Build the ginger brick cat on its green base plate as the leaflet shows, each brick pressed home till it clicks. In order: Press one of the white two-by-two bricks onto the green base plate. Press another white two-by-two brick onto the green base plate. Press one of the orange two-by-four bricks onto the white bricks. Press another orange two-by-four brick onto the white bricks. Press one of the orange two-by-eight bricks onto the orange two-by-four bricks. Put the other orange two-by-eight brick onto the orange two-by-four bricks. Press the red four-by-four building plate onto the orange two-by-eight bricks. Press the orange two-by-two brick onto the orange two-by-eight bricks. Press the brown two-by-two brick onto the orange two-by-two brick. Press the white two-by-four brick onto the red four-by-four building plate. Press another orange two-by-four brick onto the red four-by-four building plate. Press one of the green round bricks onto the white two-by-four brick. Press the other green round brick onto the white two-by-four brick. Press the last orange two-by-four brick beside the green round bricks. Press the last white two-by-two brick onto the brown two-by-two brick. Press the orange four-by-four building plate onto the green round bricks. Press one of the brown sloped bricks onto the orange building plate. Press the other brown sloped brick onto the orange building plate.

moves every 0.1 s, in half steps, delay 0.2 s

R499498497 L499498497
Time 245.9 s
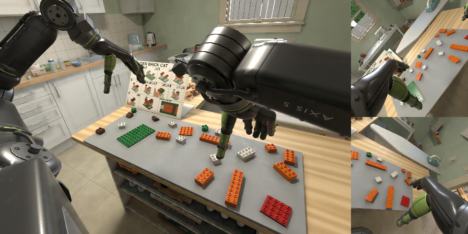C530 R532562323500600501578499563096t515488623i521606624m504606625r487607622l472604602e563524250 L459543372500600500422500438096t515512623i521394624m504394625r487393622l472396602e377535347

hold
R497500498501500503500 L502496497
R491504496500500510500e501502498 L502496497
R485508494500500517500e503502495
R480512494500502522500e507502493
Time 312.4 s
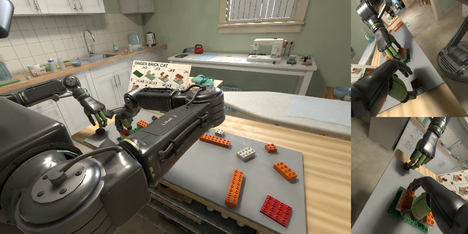C530 R438610404499600502426497567057t515511624i523583625m506583624r490543556l478542551e516550342 L399608422503600499411504546046t515484624i524423625m506423625r490460566l479461559e317568393

hold
R502508497t502522497i499490500m500490499
R502500497t500501500i500500501m500499500
R502500497t500498500i500502500m500502500
R502498497t500496500i500504500m500504500
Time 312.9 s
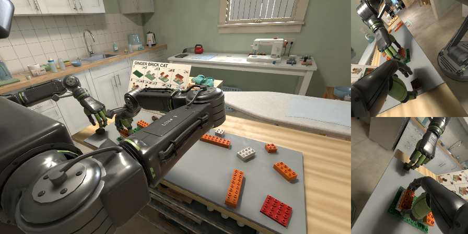C530 R438609404499600502426498567058t515511624i523584625m506584625r490543556l478542551e517550342 L399608422504600499411504546046t515484624i524423625m506423625r490460566l479461559e317568393

R502494497t500488499i500509499m500510500r500499502l500499501
R502486497i500512499m500513500r500497503l501498505
R502470497t500493500i500506500m500507501r500498506l500499504
R511456495t500500501i500499500m500499500r500499504l501498504
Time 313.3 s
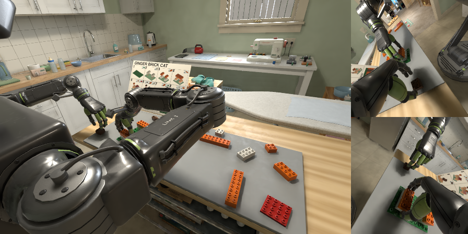C530 R438609404499600501426498567068t515506624i523589625m506589625r490543556l478541551e517550341 L399608422503600499411504546046t515484624i524423625m506423625r490460566l479461559e317568393

R541450494500496500500l501499504e524476475
R572458491500494500500r500500502l501499504
R591474488500494500500r500500502l500501503
R600492486498494499500t500501500r500500502l500500502
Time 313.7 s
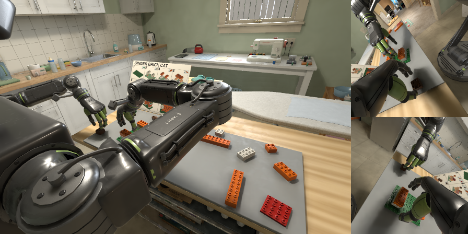C530 R445600403499600502424498565078t515500625i523593625m506593625r490541562l479539557e520546339 L399608422504600499411504546046t515484624i524423625m506423625r490460566l479461559e317569393

R601504487498494499500r500500502l500500501
R601506487500494500500r500500502e535518453
R600506489500494500500r500500502e531516456
R600506489498492499500e527516458
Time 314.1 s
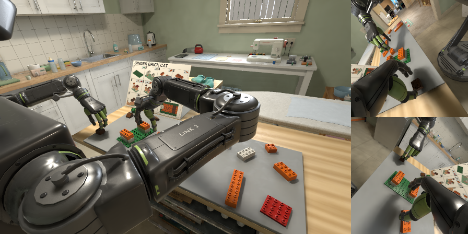C530 R466599400499600501422498562077t515501625i523592625m506593625r490541564l478539559e530549327 L399608422504600499411504546046t515484624i524423625m506423625r490460566l479461559e317569393

R601508487498492499500e522516462
R602508486498494499500e517516468
R601504487501494498500e514512473
R598504488501494498500e510508478
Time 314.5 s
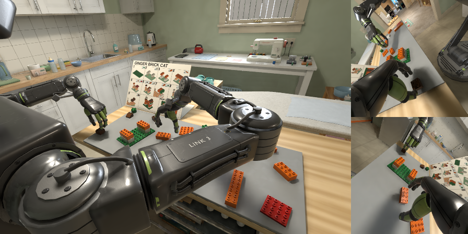C530 R489601398499600500418499558077t515501625i523592625m506593625r490541566l478539559e536553317 L399608422503600499411504546046t515484624i524423625m506423625r490460566l479461559e317568393

R601506487500494500500
R600506489500494500500
R600508489499494497500
R597508487499494497500
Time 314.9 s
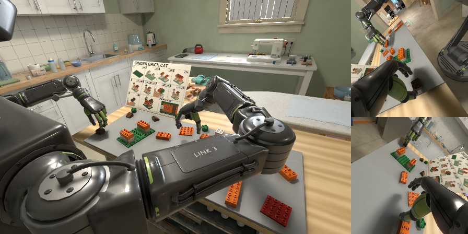C530 R511602396499600501416499554077t515501625i523592625m506593625r490541566l478539559e539555311 L399608422504600499411504546046t515484624i524423625m506423625r490460566l479461559e317569393

R584512487498494499500
R570514490498496499500e493498517
R543514493501498498500
R521512498
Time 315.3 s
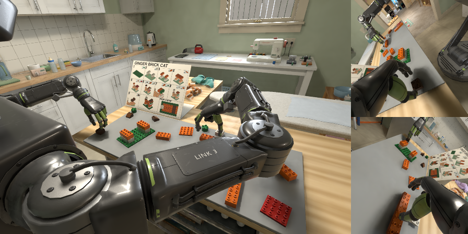C530 R529604394499600500414500550077t515501625i523592625m506593625r490541566l478539559e538558312 L399608422503600499411504546046t515484624i524423625m506423625r490460566l479461559e317569393

R507508497
R501502498
hold
hold
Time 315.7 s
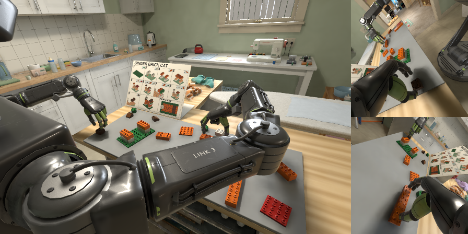C530 R536608393500600500413500549077t515501625i523592625m506593625r490541566l478539559e538558313 L399608422503600499411504546046t515484624i524423625m506423625r490460566l479461559e317569393

hold
Rt500495500i500506499m500502500r500500501
Rt499483497i500519494m500512497r499500513l501499505
Rt499472491i498526490m499523493r496523542l499507530
Rt501471485i498530484m498531487r494564546l494541545
Rt501478485m498522489r497583526l488578525
Rt499489490m499513491l490578495
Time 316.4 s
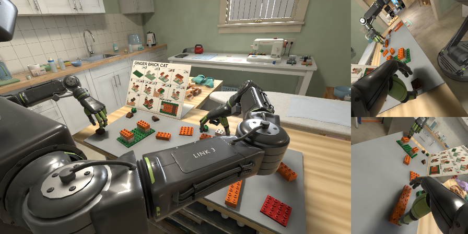C530 R536608393500600500413500549096t514486622i523609620m506604622r489541582l479537568e538558313 L399608422503600499411504546046t515484624i524423625m506423625r490460566l479461559e317569393

Rt500496495m499507494r503529492l496548479
Rt501499498i500501499r502514492l501517485
R499502497t501504503i500495504m500497503r501503500l503501499
R499516497500498500500t500504504m500496504
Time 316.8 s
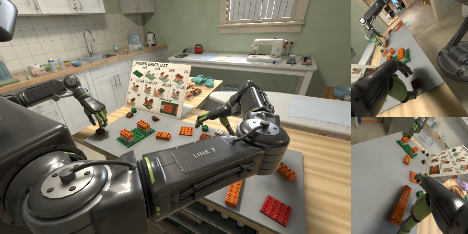C530 R536608393500600500413500549096t514464607i521629608m504628610r486623609l468620589e538558313 L399608422503600499411504546046t515484624i524423625m506423625r490460566l479461559e317569393

R502530497t500504504m500496504l501498503
R502532497t500506504i500497502m500499501
R501528498t500501501i500497503m500496503r500496503l501498502
R499522497t500503502l501497503
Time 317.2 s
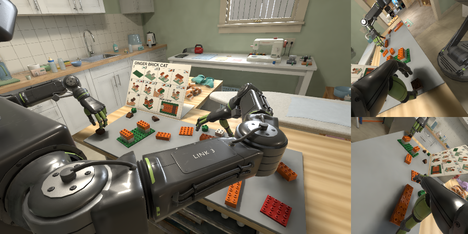C530 R536610393500600500413500549096t515467610i521625611m504626612r488626609l470621587e537560314 L399608422503600499411504546046t515484624i524423625m506423625r490460566l479461559e317569393

R499516497t500503501i500498501m500498501
R499508497t500515508i499491504m500495502
R498506499t500504503i500495504m500494505r500495504l501494505
R499504497t500502503i500493506m500491507l501492507
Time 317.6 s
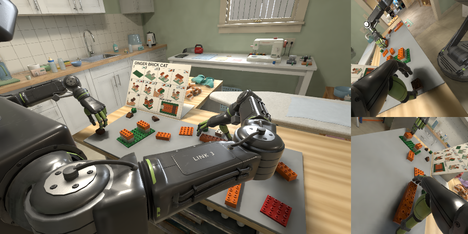C530 R536617393500600500413500549096t515472613i521621614m504622615r488622612l471619590e537562314 L399608422503600499411504546046t515484624i524423625m506423625r490460566l479461559e317569393

Rt500498499i500501500m500502499l500497503
Rt500500499i500500498m500505496
Rt500509503i500495501m500500499r500494503l500496503
R501496498t500511504i500493503m500494503r500494504
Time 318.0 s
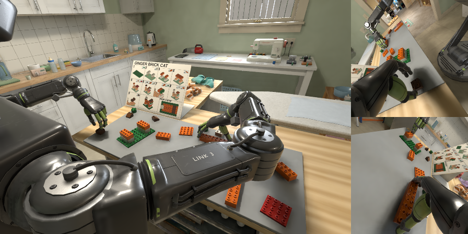C530 R536617393500600500413500549096t515474616i521618618m504617620r488618615l472613596e537563314 L399608422503600499411504546046t515484624i524423625m506423625r490460566l479461559e317569393

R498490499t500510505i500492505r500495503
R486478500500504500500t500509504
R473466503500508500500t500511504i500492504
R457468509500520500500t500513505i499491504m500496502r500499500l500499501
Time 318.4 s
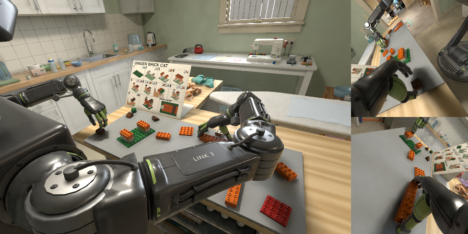C530 R536617393500600500413500549096t515477616i521618617m504617618r488612619l472609599e537563314 L399608422503600499411504546046t515484624i524423625m506423625r490460566l479461559e317569393

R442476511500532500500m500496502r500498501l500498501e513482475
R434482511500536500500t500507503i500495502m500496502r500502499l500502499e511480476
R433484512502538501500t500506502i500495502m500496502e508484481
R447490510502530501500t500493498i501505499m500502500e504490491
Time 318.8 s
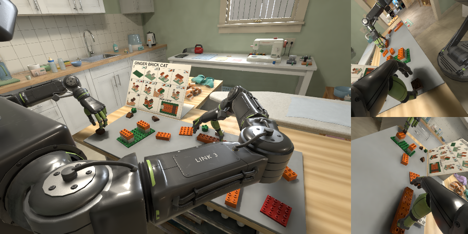C530 R527611395501600500421501561096t515488621i521609621m504613621r488611619l472608600e539559310 L399608422503600499411504546046t515484624i524423625m506423625r490460566l479461559e317569393

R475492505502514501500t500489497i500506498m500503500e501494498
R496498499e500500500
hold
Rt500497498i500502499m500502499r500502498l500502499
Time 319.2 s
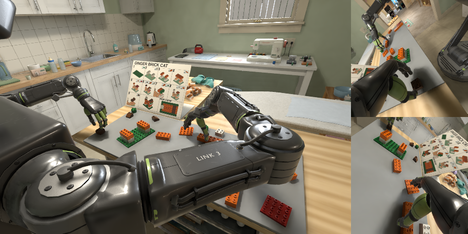C530 R516609398501600500435500576096t515489622i521609622m504611622r488613618l472611598e540557307 L399608422503600499411504546046t515484624i524423625m506423625r490460566l479461559e317568393

R508496496500496500500t500491495i500512491m500511492r500512491l499510491
R519492494500490500500t503488493 L499498497
R535486488500480500500t501491494m500509493
R553482483500470500500t498495496
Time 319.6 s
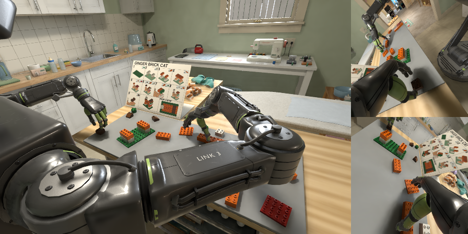C530 R516609398500600500435500576096t515480619i521613620m504614621r488614617l472611598e540557307 L399608422503600499411504546046t515484624i524423625m506423625r490460566l479461559e317568393

R559484482500466500500t498498498l500501499
R555488484500468500500
R538498487500480500500
R520510492500492500500
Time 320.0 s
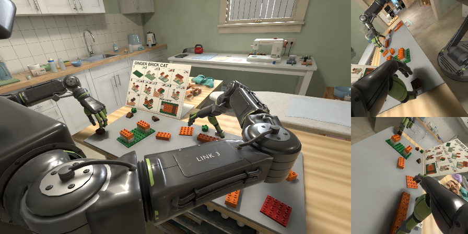C530 R527606395500600500420500561096t514469612i521624612m504625613r488625609l471620589e539557309 L399608422503600499411504546046t515484624i524423625m506423625r490460566l479461559e317568393

R509512494
hold
R499500497500500500500
hold
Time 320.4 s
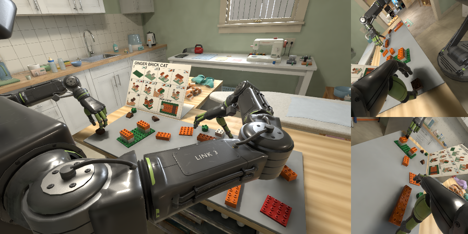C530 R533608393500600500415500553096t515469612i521624611m504625613r488625609l471621589e538559311 L399608422503600499411503546046t515484624i524423625m506423625r490460566l479461559e317568393

hold
R501514498500498500500
R504530498
R502534497500498500500
R499528497t500503502i500497503m500497503r500497502l501498502e498504503
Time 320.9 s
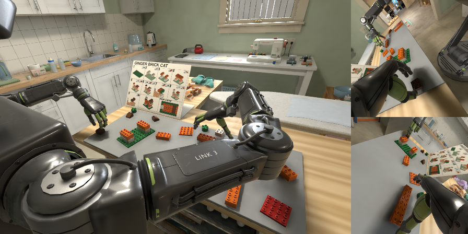C530 R533609393500600500415500552096t515469612i521624611m504625613r488625609l471621589e538559311 L399608422503600499411504546046t515484624i524423625m506423625r490460566l479461559e317568393

R498520499t500507504i500498501m500498501e498502503
R500512500t500503502i500498502m500497502
R499508497t500508505i500496502m500497501
R499506497t501500500i500497503m500496504r500496503l500496504
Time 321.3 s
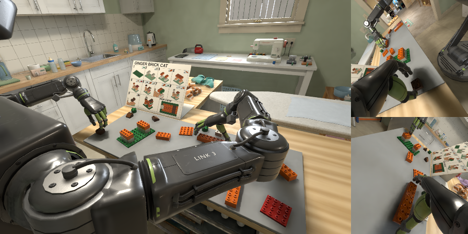C530 R533616393500600500414500551096t515471613i521622613m504623615r488623611l471619590e538561312 L399608422503600499411504546046t515484624i524423625m506423625r490460566l479461559e317569393

Rt500504503i500491507m500496504r500491507
R499502497t500495497i500497503m500496504r500496503l500496504
Ri500501500m500494504r500495503l501495504
Rt500506502i500494503m500497501r500496503l501494505
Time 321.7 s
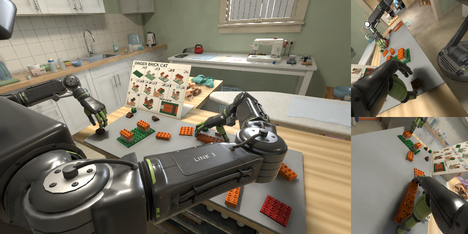C530 R533618393500600500414500551096t515474616i521619616m504619618r488619614l471616593e538562312 L399608422503600499411503546046t515484624i524423625m506423625r490460566l479461559e317568393

R502496497t501521508i500486505m500494500
R499490497t502534511i500479507m500491501
R487478501500502500500t501534510i499478507m500488502
R475466505500508500500t501534508i499475507m500485503r500497501l500498502
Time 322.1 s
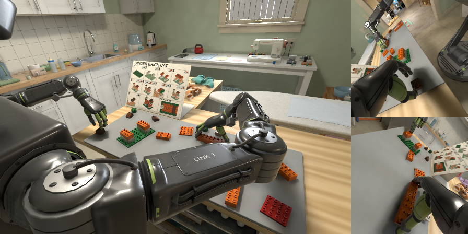C530 R533618393500600500414500551096t515475615i521617618m504616620r488613619l472610598e538562312 L399608422503600499411504546046t515484624i524423625m506423625r490460566l479461559e317569393

R457468509500520500500t500533508i499475508
R443476512500532500500t499533507
R436482512500536500500m501485503
R436484512500536500500t499532507
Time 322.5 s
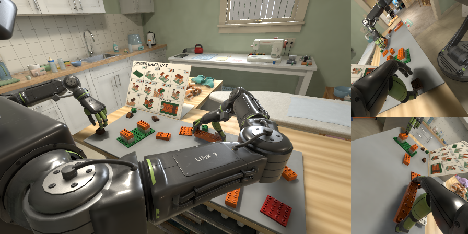C530 R528612395500600500418500558096t516478618i521617618m504615620r488610620l472607600e539560310 L399608422503600499411504546046t515484624i524423625m506423625r490460566l479461559e317568393

R437486515500538500500t499530507i499477507e503472495
R437486515502538501500t499528507m500486503
R435486513502538501500t499527507i499478507
R436486512500536500500t499526507
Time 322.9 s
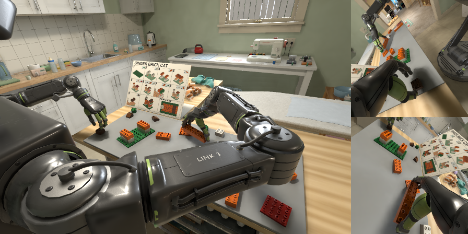C530 R515609398501600500435501576096t515478617i521616618m504615620r488610620l472607601e540556307 L399608422503600499411503546046t515484624i524423625m506423625r490460566l479461559e317569393

R436488512499536502500t499525506i499479506
R435488513501538503500t499523506i499480506m501487503
R437486515500538500500t499520506i499482506
R438488513500538500500t499518505
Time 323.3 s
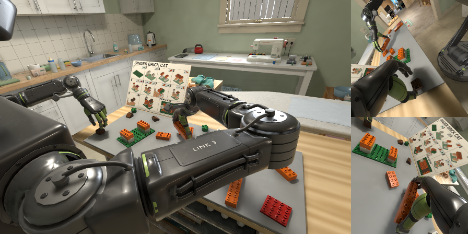C530 R499607401500600500462500593096t515477618i521616618m504615620r488610620l472607601e539550311 L399608422503600499411504546046t515484624i524423625m506423625r490460566l479461559e317569393

R438488513500538500500
R436488512500538500500t498517505
R436488512500538500500t498516505
R435488513500538500500
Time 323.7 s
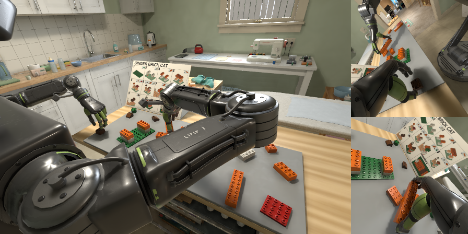C530 R487605405500600500487500599096t515477618i521617618m504615620r488610620l472607600e534546320 L399608422503600499411504546046t515484624i524423625m506423625r490460566l479461559e317569393

R438488513500538500500e447486563
R438490513500538500500t498515504i499483506e439486564
R436492512500536500500t498514504m500488503e432488563
R435492513500536500500t498513504
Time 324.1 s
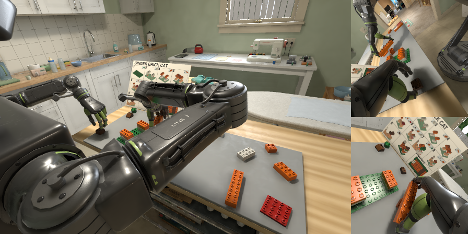C530 R473603408500600500516500599096t515477617i521616618m504615620r488610620l472607600e524543334 L399608422503600499411504546046t515484624i524423625m506423625r490460566l479461559e317569393

R436494512500538500500m500487503
R436496512500538500500
R440500512500534500500
R443504512500530500500t498511504e428530538
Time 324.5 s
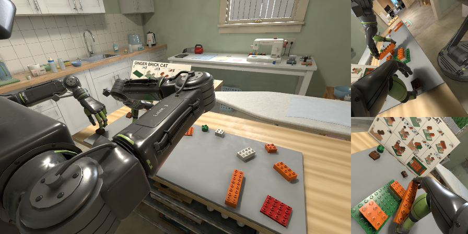C530 R457601412500600500547500588096t515477617i521617618m504615620r488610620l472607600e508542347 L399608422503600499411504546046t515484624i524423625m506423625r490460566l479461559e317568393

R457514507500522500500e444552529
R473520503501512498500e464552517
R489518502503506499500t498512504i499485506m501489503
R497512498t498511504i499487505
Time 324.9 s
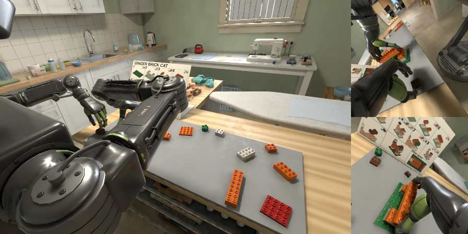C530 R444603415500600499565500576096t515476617i521616619m504615621r488610620l472607600e493548355 L399608422504600499411504546046t515484624i524423625m506423625r490460566l479461559e317568393

R501506496t499510503m501490502
Rt499509503i500487505m500491502
Rt499507502i500488504
Rm500491502
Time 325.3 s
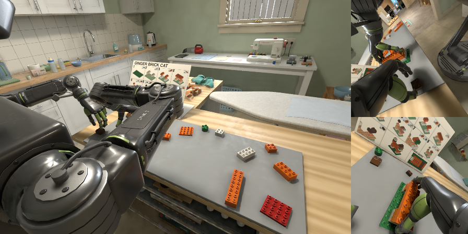C530 R443605416501600501568499574096t515476617i521616618m504615621r488610620l472607600e491552356 L399608421504600499411504546046t515484624i524423625m506423625r490460566l479461559e317569393

hold
Rt498511503i500483506m500489502
Rt498518505i500480507m500486503
R506502499497498501500i500479507
R507500500497496501500
R504502501499496502500
R500502500t498517505i499480507
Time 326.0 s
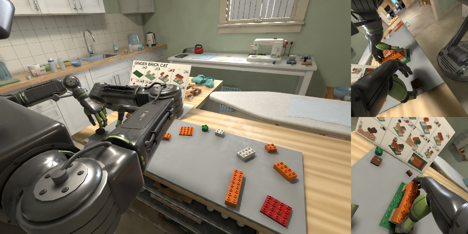C530 R443605416501600501567499574096t516477617i521617618m504615621r488610620l472607600e491552356 L399608422504600499411504546046t515484624i524423625m506423625r490460566l479461559e318569393

R499502497
R498502496
R501502496t498515505m501486503
R505502493t498514505
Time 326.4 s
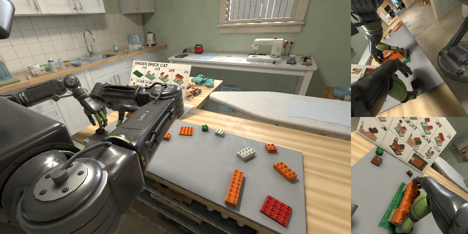C530 R443605416500600501566499575096t515477617i521617618m504615621r488610620l472607600e491552356 L399608422503600499411504546046t515484624i524423625m506423625r490460566l479461559e318569393

Rt497513504i500481506
R504502498t497513504i499483506m500488503
R501502498t497511503i499485505
R499504497t497510503i499486505m500490502
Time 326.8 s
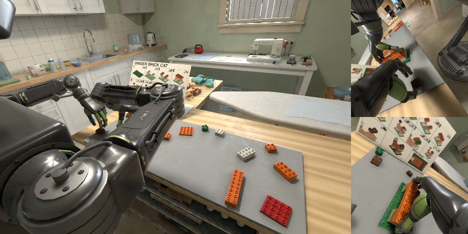C530 R443605416500600501566499575096t516476617i521616619m505614621r488610620l472607600e492552356 L399608422504600499411504546046t515484624i524423625m506423625r490460566l479461559e317569393

R499510497t498509503
R499516497t498510503i500484506
R502520497494498505500t498512504i500482506m501488502
R502522497490498508500
